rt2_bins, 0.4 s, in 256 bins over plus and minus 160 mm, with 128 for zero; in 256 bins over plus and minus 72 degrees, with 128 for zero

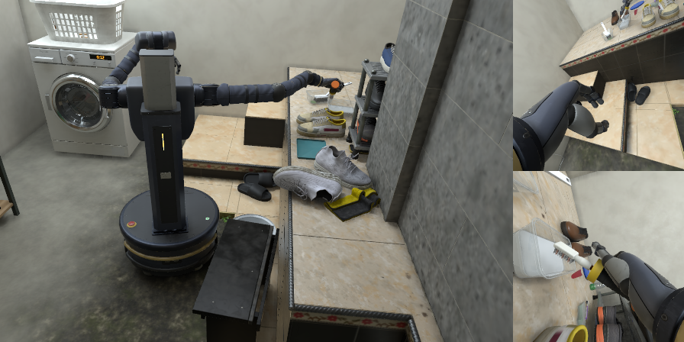R 255 -979 814, -45 -59 -68, 42 -81 42, 0, tips 65 96 79, 22 51 88, 5 47 83, -12 44 78, -29 46 70. L 543 -54 856, -10 -18 -98, -26 95 -14, 34, tips 15 -22 124, 24 -71 126, 7 -71 125, -10 -40 66, -21 -39 60. Base. Camera -1680 -69 1564, 83 -19 -53, -19 -98 6

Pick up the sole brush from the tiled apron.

0 141 114 102 128 128 128 255 128 128 128 128 128 128 128 128 128 128 128 128 128 128 128 128 128 128 128 128 128 164 128 128 128 128 128 128 128 128 128 128 128 128 128 128 128 128 128 128
